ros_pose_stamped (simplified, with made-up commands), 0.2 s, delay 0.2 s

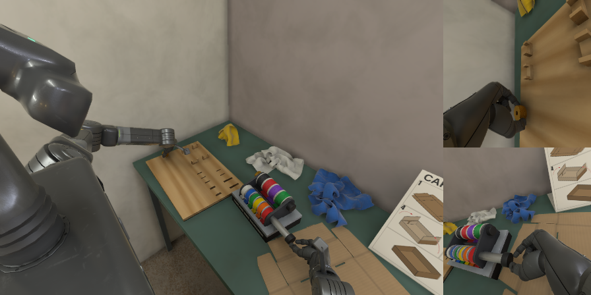R 473 -59 76, 2 82 -57, 97 -14 -18, 3, tips 15 34 125, 16 60 126, 6 44 75, -10 40 66, -21 39 59. L 393 670 33, -31 40 -86, -79 -61 0, 15, tips 15 -26 124, 16 -67 125, 6 -43 72, -10 -40 64, -21 -39 57. Base. Camera 71 -235 741, 48 64 -60, 79 -61 -3
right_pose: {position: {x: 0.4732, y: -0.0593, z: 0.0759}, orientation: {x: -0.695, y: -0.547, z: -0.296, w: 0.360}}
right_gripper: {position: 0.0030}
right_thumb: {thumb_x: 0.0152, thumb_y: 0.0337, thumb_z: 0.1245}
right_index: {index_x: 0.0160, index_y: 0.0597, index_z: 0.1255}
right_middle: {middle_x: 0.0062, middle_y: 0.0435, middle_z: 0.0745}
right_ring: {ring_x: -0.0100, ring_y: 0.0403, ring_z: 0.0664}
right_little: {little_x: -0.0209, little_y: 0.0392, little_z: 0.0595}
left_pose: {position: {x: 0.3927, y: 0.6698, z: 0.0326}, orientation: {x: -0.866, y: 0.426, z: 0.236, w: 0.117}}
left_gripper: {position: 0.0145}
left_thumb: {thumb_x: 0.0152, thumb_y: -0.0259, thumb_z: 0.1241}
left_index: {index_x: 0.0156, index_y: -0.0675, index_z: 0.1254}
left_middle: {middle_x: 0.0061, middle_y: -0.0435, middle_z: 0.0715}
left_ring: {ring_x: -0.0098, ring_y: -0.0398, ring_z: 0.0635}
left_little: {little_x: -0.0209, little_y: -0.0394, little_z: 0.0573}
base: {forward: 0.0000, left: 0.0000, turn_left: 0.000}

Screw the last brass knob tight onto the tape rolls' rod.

right_pose: {position: {x: 0.4745, y: -0.0498, z: 0.0756}, orientation: {x: -0.695, y: -0.547, z: -0.296, w: 0.359}}
right_thumb: {thumb_x: 0.0153, thumb_y: 0.0335, thumb_z: 0.1245}
right_index: {index_x: 0.0159, index_y: 0.0600, index_z: 0.1256}
right_middle: {middle_x: 0.0062, middle_y: 0.0435, middle_z: 0.0750}
right_ring: {ring_x: -0.0101, ring_y: 0.0400, ring_z: 0.0669}
right_little: {little_x: -0.0206, little_y: 0.0392, little_z: 0.0595}
left_pose: {position: {x: 0.4008, y: 0.6460, z: 0.0691}, orientation: {x: -0.867, y: 0.450, z: 0.205, w: 0.067}}
left_gripper: {position: 0.0000}
left_thumb: {thumb_x: 0.0168, thumb_y: -0.0443, thumb_z: 0.1186}
left_index: {index_x: 0.0180, index_y: -0.0488, index_z: 0.1198}
left_middle: {middle_x: 0.0062, middle_y: -0.0435, middle_z: 0.0666}
left_ring: {ring_x: -0.0097, ring_y: -0.0397, ring_z: 0.0587}
left_little: {little_x: -0.0207, little_y: -0.0394, little_z: 0.0545}
